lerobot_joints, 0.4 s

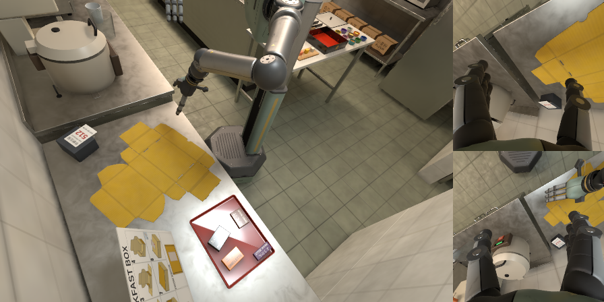R joints 130 -3 -102 80 -84 42 81, 479 65 1331, 0 0 -100, 0 100 0, 126, tips 0 -75 145, 23 74 147, 0 74 147, -23 74 147. L joints 86 69 -110 125 -44 -21 42, 478 236 1010, 36 -25 -90, 11 97 -23, 126, tips 0 76 145, 23 -74 147, 0 -74 147, -23 -74 147. Torso joints 890. Base. Camera 513 1068 1780, -22 -54 -81, -97 18 15
{"right_j1.pos": 130.4, "right_j2.pos": -2.5, "right_j3.pos": -102.0, "right_j4.pos": 80.5, "right_j5.pos": -84.1, "right_j6.pos": 41.9, "right_j7.pos": 80.9, "right_grip.pos": 100, "right_thumb_x.pos": 0.0, "right_thumb_y.pos": -75.3, "right_thumb_z.pos": 145.1, "right_index_x.pos": 23.0, "right_index_y.pos": 73.6, "right_index_z.pos": 146.7, "right_middle_x.pos": 0.0, "right_middle_y.pos": 73.6, "right_middle_z.pos": 146.7, "right_ring_x.pos": -23.0, "right_ring_y.pos": 73.6, "right_ring_z.pos": 146.7, "left_j1.pos": 86.1, "left_j2.pos": 68.6, "left_j3.pos": -110.4, "left_j4.pos": 124.7, "left_j5.pos": -43.9, "left_j6.pos": -21.2, "left_j7.pos": 41.8, "left_grip.pos": 100, "left_thumb_x.pos": 0.0, "left_thumb_y.pos": 75.7, "left_thumb_z.pos": 144.9, "left_index_x.pos": 23.0, "left_index_y.pos": -74.1, "left_index_z.pos": 146.5, "left_middle_x.pos": 0.0, "left_middle_y.pos": -74.1, "left_middle_z.pos": 146.5, "left_ring_x.pos": -23.0, "left_ring_y.pos": -74.1, "left_ring_z.pos": 146.5, "t1.pos": 889.8, "forward.pos": 0.0, "left.pos": 0.0, "turn_left.pos": 0.0}

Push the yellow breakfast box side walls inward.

{"right_j1.pos": 130.5, "right_j2.pos": -2.5, "right_j3.pos": -101.8, "right_j4.pos": 80.8, "right_j5.pos": -84.1, "right_j6.pos": 41.9, "right_j7.pos": 81.2, "right_grip.pos": 100, "right_thumb_x.pos": 0.0, "right_thumb_y.pos": -75.3, "right_thumb_z.pos": 145.1, "right_index_x.pos": 23.0, "right_index_y.pos": 73.6, "right_index_z.pos": 146.8, "right_middle_x.pos": 0.0, "right_middle_y.pos": 73.6, "right_middle_z.pos": 146.8, "right_ring_x.pos": -23.0, "right_ring_y.pos": 73.6, "right_ring_z.pos": 146.8, "left_j1.pos": 86.2, "left_j2.pos": 68.8, "left_j3.pos": -110.3, "left_j4.pos": 124.9, "left_j5.pos": -44.1, "left_j6.pos": -21.0, "left_j7.pos": 41.9, "left_grip.pos": 100, "left_thumb_x.pos": 0.0, "left_thumb_y.pos": 75.7, "left_thumb_z.pos": 144.9, "left_index_x.pos": 23.0, "left_index_y.pos": -74.1, "left_index_z.pos": 146.5, "left_middle_x.pos": 0.0, "left_middle_y.pos": -74.1, "left_middle_z.pos": 146.5, "left_ring_x.pos": -23.0, "left_ring_y.pos": -74.1, "left_ring_z.pos": 146.5, "t1.pos": 889.7, "forward.pos": 15.5, "left.pos": 73.7, "turn_left.pos": 8.7}
